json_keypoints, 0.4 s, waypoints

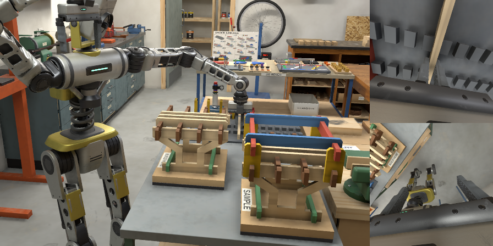R 300 -200 491, 0 0 -100, 0 -100 0, 110. L 333 630 29, 0 0 -100, 83 55 0, 11. Base. Camera 1329 -901 661, -62 71 -32, 75 66 1
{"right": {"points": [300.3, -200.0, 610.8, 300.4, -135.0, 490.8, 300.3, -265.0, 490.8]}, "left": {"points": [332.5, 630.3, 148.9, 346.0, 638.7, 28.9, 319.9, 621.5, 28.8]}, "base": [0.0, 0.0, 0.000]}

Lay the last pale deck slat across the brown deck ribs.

{"right": {"points": [300.2, -200.0, 610.8, 300.3, -135.0, 490.8, 300.2, -265.0, 490.8]}, "left": {"points": [333.6, 625.2, 180.8, 342.4, 630.5, 60.9, 325.5, 619.8, 60.8]}}
